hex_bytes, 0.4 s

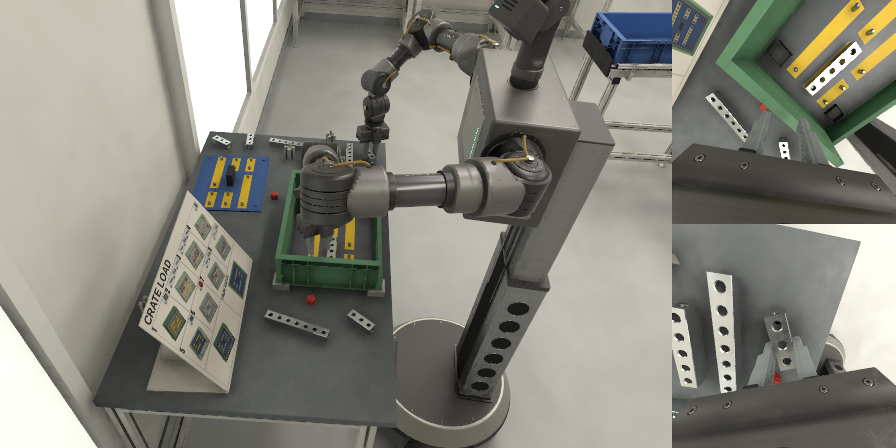R 179 1067 1520, -1 100 0, 94 1 33, 24. L 0 935 902, 0 100 0, 88 0 48, 38. Base. Camera 1096, 3 68 73, 100 -5 0

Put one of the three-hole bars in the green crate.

8077F068C800800800FCB5FE5A48AD7F27FA44B9F6800800800
